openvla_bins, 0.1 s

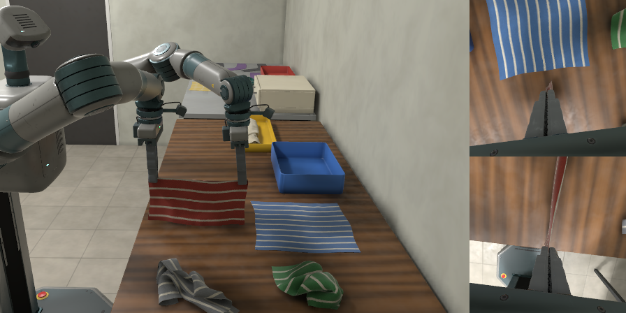R -230 59 1256, -2 93 37, 0 37 -93, 2. L 21 65 1258, 7 93 37, 0 37 -93, 2. Base. Camera 676, 2 -93 -37

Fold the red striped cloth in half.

128 128 128 128 128 128 0 128 128 128 128 128 128 0 128 128 128
